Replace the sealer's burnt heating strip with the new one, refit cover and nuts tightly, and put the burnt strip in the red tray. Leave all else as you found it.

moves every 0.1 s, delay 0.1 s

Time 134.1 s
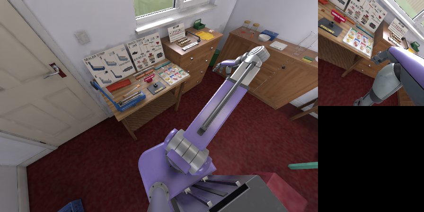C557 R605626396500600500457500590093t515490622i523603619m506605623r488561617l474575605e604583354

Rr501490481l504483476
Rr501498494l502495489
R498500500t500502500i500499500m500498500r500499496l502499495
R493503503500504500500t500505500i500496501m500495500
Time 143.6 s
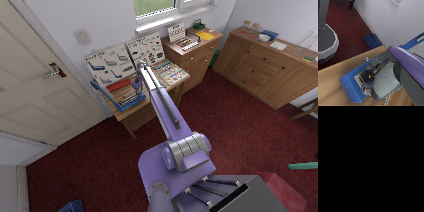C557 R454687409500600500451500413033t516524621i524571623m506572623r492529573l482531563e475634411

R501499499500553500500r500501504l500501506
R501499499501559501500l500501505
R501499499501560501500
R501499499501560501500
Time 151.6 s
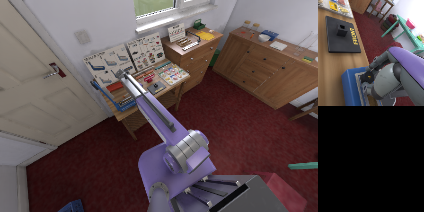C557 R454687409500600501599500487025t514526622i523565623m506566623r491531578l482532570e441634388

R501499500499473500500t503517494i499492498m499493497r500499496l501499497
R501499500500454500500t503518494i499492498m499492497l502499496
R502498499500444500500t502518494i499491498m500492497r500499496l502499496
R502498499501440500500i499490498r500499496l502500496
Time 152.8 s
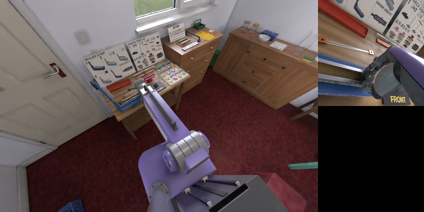C557 R454687409502600499464501593021t515530621i524565623m507565623r492528568l484530558e476633362

R502499500500446502500t499506499i499495499m500496499r500500497l500501499
R502499500499444501500t499503499i499496499m500498499r500500497
R502499500499442501500t499502499i499497499r500501498l500500502
R502499500499440501500t499501499i500497499m500499499r500501501l500500504
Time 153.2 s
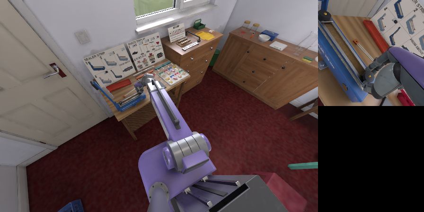C557 R454687409502600501405501532022t515529622i524566623m507566623r492528565l483531557e489633379

R502499500499440501500m500498499r500501503l500500506
R502499500498439501500t500505499i499494499m500496499
R502499500498440501500t501510497i499492498m499493498r500500499l501500502
R502499500498439500500t502516495i498489498m499490497r500500497l501500499
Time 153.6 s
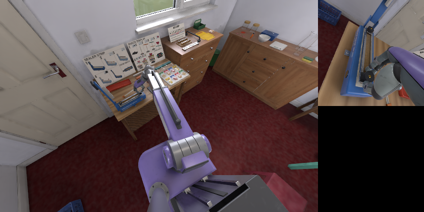C557 R454687409500600501408501461021t514529621i524565623m507566623r492529569l483531561e487633396

R501498500499444500500t501510497i499493498m500494498r500500498
R501498501498459500500t500502500i500499500m501499500r499500500l500500501
R502498500498475499500t500499500i500501500m501502500r500500501
R502498500499488499500t500498500i500501500r500500501
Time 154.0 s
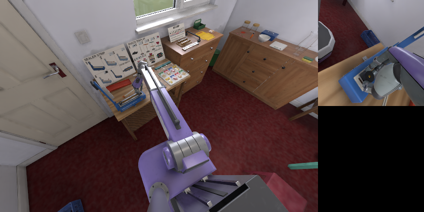C557 R454687409499600500453500412022t514529621i524566623m507565623r492529568l483531560e474634411

Ri500501500m500502500
Rt500498500i500501500
Rt500496500i500504500m500504500
Rt500497500m500504500
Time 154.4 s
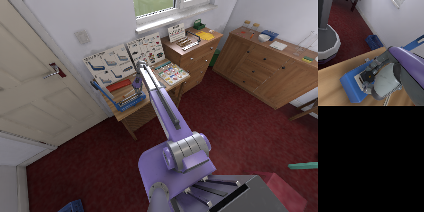C557 R454686409500600500459500409026t514527621i524567623m507568623r492529569l483531561e472634412

Rm500504499
R501499499500501500500t501499500i500502500m500502500r500501503l500500502
R501500499500508500500r499500504
R501500499500518500500t501499501r499500505l500500505
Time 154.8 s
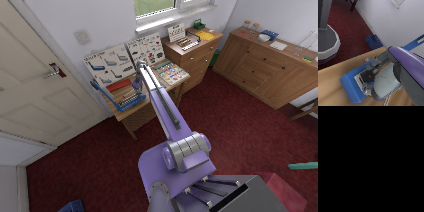C557 R454686409500600500458500409032t514525621i524571623m507572623r492530571l483531562e472634412

R501499499500535500500r499501506l500502507
R501499499501549500500r500501503l500501504
R501499499501557500500r500501502l500501502
R501498499501560501500r500501501l500501502
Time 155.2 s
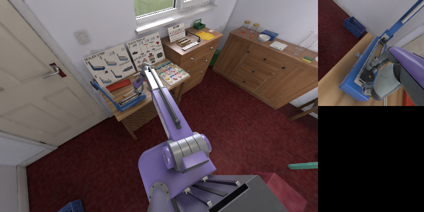C557 R454687409501600500418501443034t515524622i524572623m507573623r491530577l482532568e481634406

R501498499501560501500
R501499499501560501500l500501502
R501499499501560500500t500499500l500500502
R500499499501559500500
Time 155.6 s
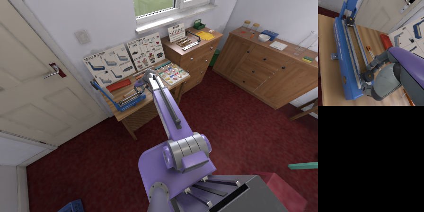C557 R454687409501600498406501534034t515524622i524572623m507573623r491531578l482532569e489633380

R500499499502557500500
R500499499502556500500
R500498499502555500500
R499498500502554499500
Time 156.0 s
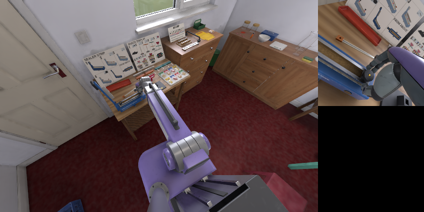C557 R454687409500600498449502586034t514523622i524572623m507573623r491532578l482532570e484633367

R499498500502556499500
R500498501501558499500
R501498501501559499500
R501499501501560498500
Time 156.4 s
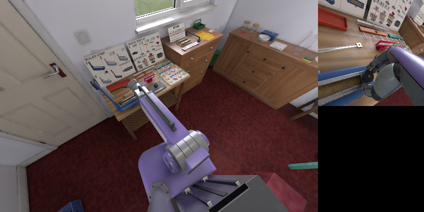C557 R454687409498600499525502597035t514523622i524572623m507573623r491532578l482532570e468633361

R500499501501560498500
R500499500500560498500t501501500i500498500m500499500
R501499500499560498500t501505500i500495500m500496500
R501499500499560499500t500506500i500494500m500495500
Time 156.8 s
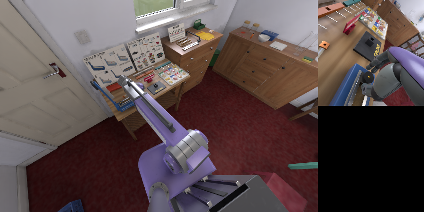C557 R454687409499600501593501536032t515524622i524570623m507571623r491532578l482532570e446633375

R500498500499550499500m500495500
R501498500499535499500t500503499m499499500
R502498500499515499500t501510496i499495498m499496498r500499497l501500498
R501499500499496499500t502518494i499491498m499493497r500499496l501499496
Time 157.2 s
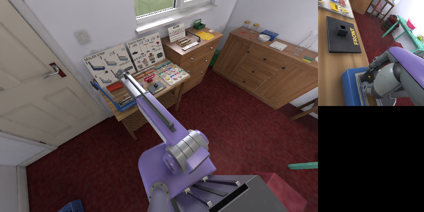C557 R454687409500600501599500487024t514527622i524565623m506567623r491531578l482532570e441633387

R501499500499475500500t503519493i499491497m500492496r500499496l502499496
R501498499499456500500t503522491i499490497m500492496r500499496l501499496
R502498499500444500500t502522491i498490497m500491497r500499496l501499496
R502498499501439500500t502523491i498489497m500490497r500499496l501499496
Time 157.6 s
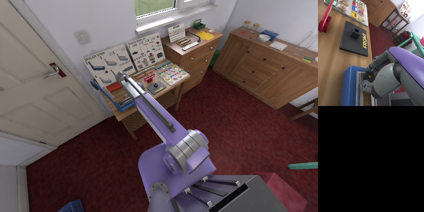C557 R454687409500600499596500527019t516530621i524563622m506565621r492530574l483531565e443633381

R502498499501439500500i498488497r500499496l501500496
R502498499501440500500t501523491i498489497m500491497r500499496l501500497
R502498499501440500500t500521492i499490498m500493497r500499496l501500497
R502499499500440501500t499517494i499493498m500495498r500499496l500500498
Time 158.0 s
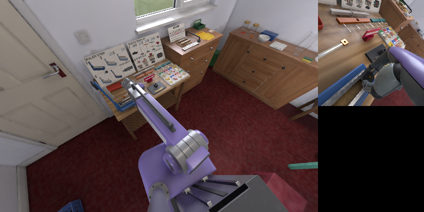C557 R454687409500600499544501590019t516530621i523563622m506564622r492529570l484530560e457633364

R503499499500441501500t499514495i499494498m500496498r500499496l500500498
R503498500501444501500t498511497i499495499m500497499r500500496l500501499
R503498500501445501500t498507498i499495499m500497499l500501499
R503499500501445501500t498510497i499493499m500495499r500500497
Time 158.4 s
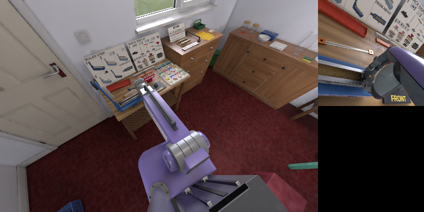C557 R454687409501600499465502594020t516530621i524564623m506566622r492528566l483531557e476632362

R502499500501444501500t498509497i499493499m500496499r500500497
R502499501500443502500t498508498i499494499
R502499501499441501500t498506498i499496499r500501498
R502499501499440501500t498505498i499497499m500498499
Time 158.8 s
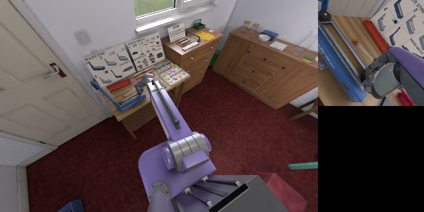C557 R454686409501600500409501542020t515530622i524564623m507566622r492528565l483531556e488633374

R502499501499440501500t498504498
R502499501499439501500i499496499l501500502
R501499501499439501500t499507498i499494499m499496499
R501499501499439500500t500513496i499492498m499493498
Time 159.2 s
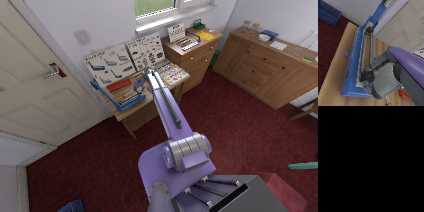C557 R454686409500600501408501461021t515530621i524564623m507567622r492529564l483531557e487633396

R501498501499444500500t500509498i499494499m500495499r500500499l500500501
R501498501499459500500t500502500i500499500m501499500l500500499
R501498500499474500500t500499500i500501500m501501500r500500499
R501499500499487500500t500499500i500501500m500501500r500500499
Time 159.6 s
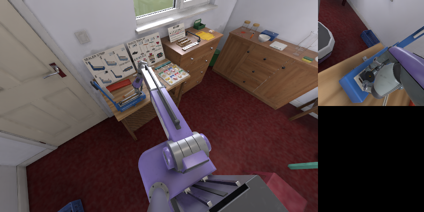C557 R454686409500600500455500411022t515529622i524565623m507567623r492529564l483531556e473633412

Rt500499500i500501500m500502500r499500500
Rt499498500i500502500r500500501l500500501
Rt499495500i500504500m500504500r500500501
Rt500496500m500503500
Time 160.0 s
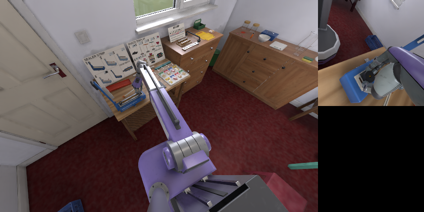C557 R454686409500600499459499409025t515528622i524566623m507569623r492529565l483531556e472634413

Rt500497500i500504500m500502500r500501506l500501504
R501499499501501500500i500503500r499501507l500500506
R501499499501508500500t500499500r499501505l500500510
R501499499500518500500m500501500r499501507l499501507
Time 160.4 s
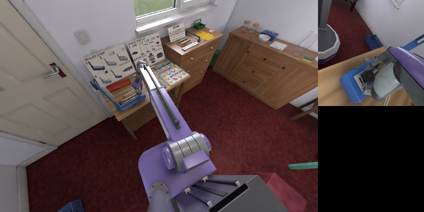C557 R454686409500600500458500409032t515524622i524571623m507571623r492530571l483531561e472634412

R501499499500534500500r500501503l500500504
R501499499500549500500r500501503l500501502
R501498499500557500500r500501503l500501505
R501498499500560500500l500501504
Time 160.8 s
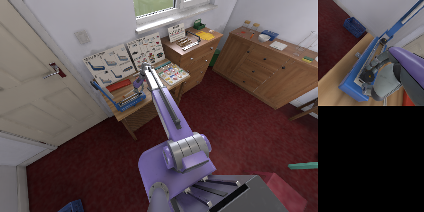C557 R454686409501600499412501452033t514524622i524572623m507572623r491531576l482532567e484633402

R501499499501560501500
R501499499502561501500
R501499499502560500500l500500501
R500499499501559500500
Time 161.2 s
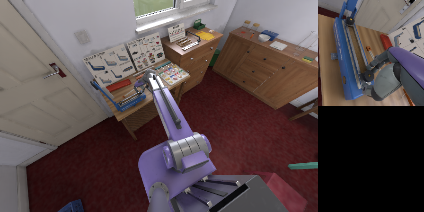C557 R454686409501600499403501524033t514524622i524572623m507572623r491532578l482532570e490633386

R500499499501557500500
R500498499502556500500
R500498499502555500500
R499498499502554500500
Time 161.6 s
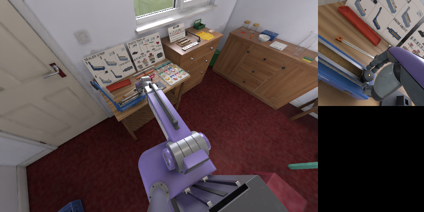C557 R454686409500600498449502586033t514524622i524572623m507572623r491532578l482532570e484632367

R500499500501555499500
R500499501501558498500
R500498501501559498500
R500498501501560498500
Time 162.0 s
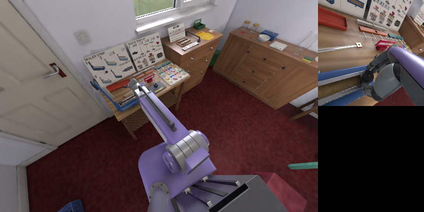C557 R454687409499600499525502597033t514524622i524572623m507572623r491532578l482532570e468633361

R501499501501560498500
R501499500500560498500i500499500
R501499500500559499500t501503500i500495500m500497500
R500499500499560499500t501504500i500494500m500495500
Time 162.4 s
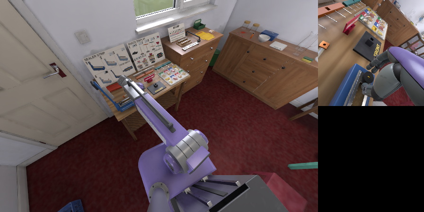C557 R454686409499600500589501546033t515524622i524571623m507572623r491532578l482532570e449633371

R500498500499550499500t500504500i500495500
R501498500499535499500t500504500m500495500
R502498500499515499500t500502500i500498500m500499500
R501499500499496499500t502510497i499494499m499496499r500499497l501500498
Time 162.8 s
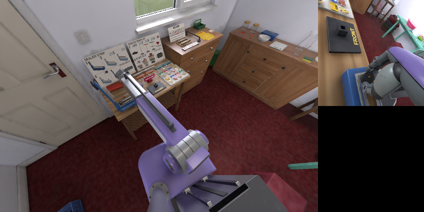C557 R454686409500600501599501487024t514527622i524566623m507566623r491532578l482532570e442633387

R501499500499475500500t503519493i498489497m499492496r500499496l502499496
R501499499499456500500t502511496i499494498m500496498r500499496
R502499499500444500500t501507498i499496499m500498499r500499496l502499496
R502498499501440500500t500510497i499495499m500498499r500499496l501499496
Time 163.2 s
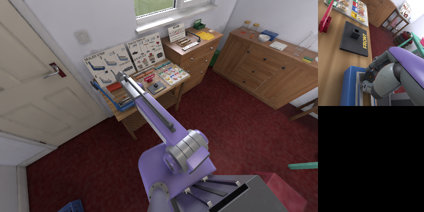C557 R454686409500600499596500527020t516529621i524564623m506565622r492531575l483531566e443633381

R502498499501440500500t500517494i499492498m500495498r500499496
R502499499500440500500t500521492i499489497m500493497r500499496l501499496
R502499499500440501500t500522492i498488497m500492497r500499496l501500496
R502498499501440501500i498489497r500499496
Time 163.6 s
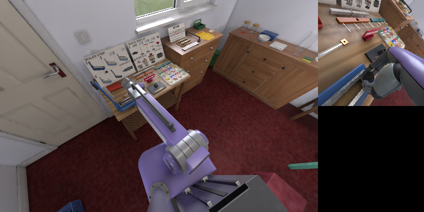C557 R454687409501600498543501590019t516529621i524563623m506564621r492529571l483530562e457633364

R502498499501442501500t499521492i498488497m500492497r500499496l500500498
R503498499501444501500t499519493r500499496l500500498
R503499500501445502500t498516495i498489498m500493498r500500496
R503499500500446502500t498514495i498490497m500494498l500501499
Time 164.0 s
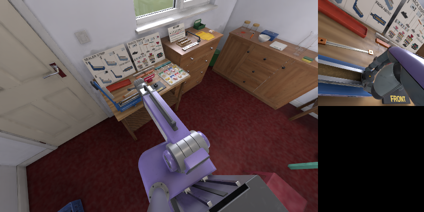C557 R454686409501600499465501594019t516531621i524564623m506565622r492528567l483530558e476632362

R503498500500445501500t498511496i498492498m500495498r500500497
R502499501500443501500t497508497i499494498m501496499r500500497
R502499501500441501500t497504499i499496499m501498500
R502499501499440501500t497504499r500501498
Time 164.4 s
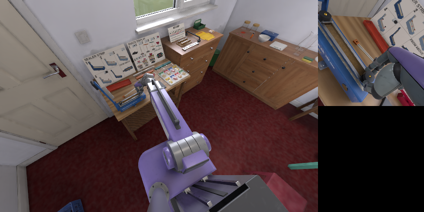C557 R454686409501600501406501533020t514530621i524564623m506566622r492528564l483531557e489633379

R502499501499439501500t498506498i499494499m500496499
R502499501498440501500t499508497i499493498m500495498
R502499501498440500500t500507498
R502499501499440500500
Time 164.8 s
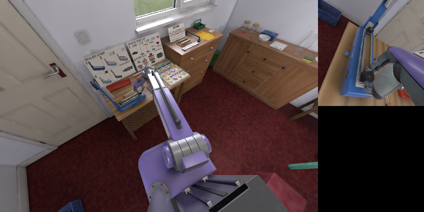C557 R454686409500600501413501451020t513530621i525564623m506566622r492529564l483531557e484633401

R501498501499444500500t500505499i499496499m500497499
R501498501498458500500t500501500i500499500m500499500r500500499
R501498500498474499500t500499500i500501500m500501500r500499500l500500499
R501499500499488499500r499500500l500500499
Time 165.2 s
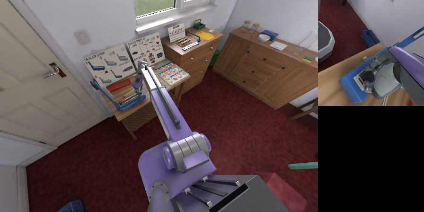C557 R454686409500600500456500410022t513529621i525565623m506567623r492529564l483531556e473633412

Rt500499500i500501500m500501500r500501500l500500501
Rt500499500i500501500m500501500r500501500l500500501
Rt500496500i500504500m500504500
Rm500505500
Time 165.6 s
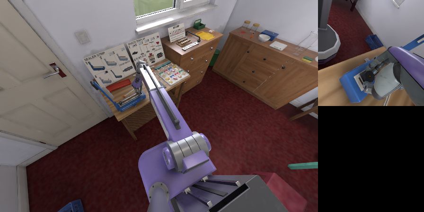C557 R454686409500600500459500409025t513528621i525567623m506569623r492529564l482531557e471633412

Rm500503500
R501499499500501500500t501498500i499503500r500500503l500500506
R501499499500508500500r500499507l500500509
R501499499500519500500t502498500r499501510
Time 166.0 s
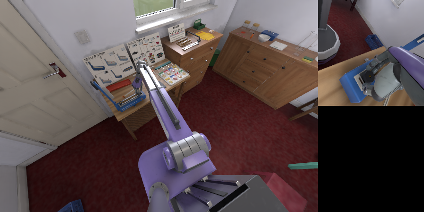C557 R454686409500600500457500410032t513525621i524571623m506572623r492529566l482531559e472633412

R501499499501536500500t501499501l500501507
R501499499501550501500r499502505l500502504
R501498499500558501500r500501503l500501502
R502498499500560501500r500501503l500501502
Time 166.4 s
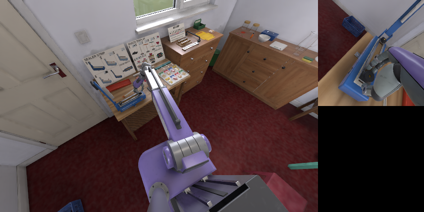C557 R454686409501600500417501445034t514523622i524572623m506572623r491531576l482532567e481633405

R501498499501560501500
R501499499501560500500l500500503
R501499499501560500500
R501499499502560500500
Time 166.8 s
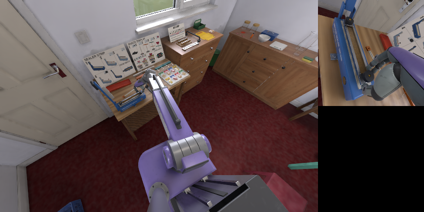C557 R454686409501600498403501525034t514523622i524572623m506572623r492531578l482532570e490633385

R500499499502557500500
R500498499502556500500
R500498500502555500500
R499498500502554499500
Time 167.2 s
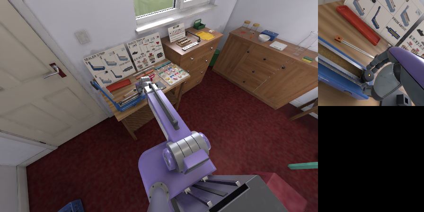C557 R454686409500600498451502587034t514523622i524572623m506572623r492531578l482532570e484632366

R499499500501555499500
R500498501501558499500
R501498501501560499500
R501498501501560498500
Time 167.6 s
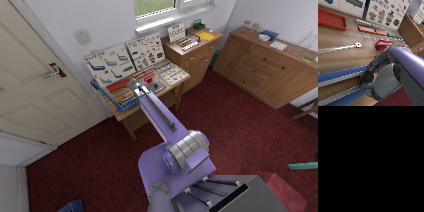C557 R454686409499600499527502596034t514523622i524572623m506572623r492531578l482532570e468632361

R500499500501560498500
R500499500500560498500t501501500
R501499500499559498500t501505500i500497500m500497500
R501499500499559499500i500496500m500496500
